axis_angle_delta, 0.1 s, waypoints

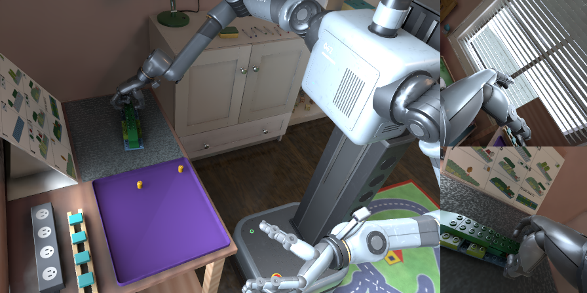R 584 -477 37, 7 7 -100, 96 -28 4, 24, tips 17 19 107, 26 74 109, 6 44 74, -13 40 66. L 498 320 296, 78 -62 2, -62 -78 8, 96, tips 17 13 122, 29 -106 123, 6 -107 125, -18 -107 121. Base. Camera 731 543 849, -34 -63 -70, -92 38 10

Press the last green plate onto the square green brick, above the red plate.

right position: 0.0 -0.1 1.3; rotation: 0.31 0.89 0.33 0.9; gripper: 2.4; thumb: 0.0 -0.1 0.0; index: 0.0 0.1 0.1; middle: 0.0 0.0 0.0; ring: 0.0 0.0 0.0
left position: -0.1 0.0 0.0; rotation: 0.64 -0.20 -0.74 0.7
base: 0.0 0.0 0.0
